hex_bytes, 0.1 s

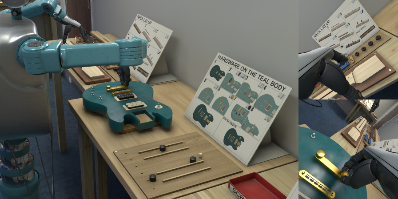R -96 667 1650, 1 100 -1, -43 2 90, 8, tips 14 36 124, 24 59 126, 6 59 125. L -365 564 1927, 0 100 0, -85 0 -53, 96, tips 15 12 123, 21 -106 124, 4 -106 125. Base. Camera 1612, 1 41 91, 100 -1 0

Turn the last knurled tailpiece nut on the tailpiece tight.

8057FF7FE802800962FFF800800800800800800800800800800800800800800800000800800800800800800800800800800800800
